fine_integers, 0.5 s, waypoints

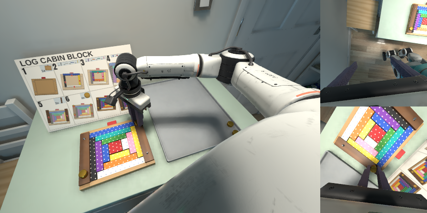R 474 -160 49, 0 0 -100, 96 27 0, 25. L 260 402 307, 0 0 -100, 0 -100 0, 128. Base. Head -34 48. Camera 135 -44 523, 55 -38 -74, -56 -83 0
47408,-16040,4898,19023,24966,36,2469,25970,40201,30686,31408,37,29,12800,0,0,0,-5995,8370

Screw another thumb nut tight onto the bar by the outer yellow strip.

47424,-16067,4879,25595,18163,14,42,25951,40205,30690,31409,37,26,12800,-3,5,1,-5979,8371
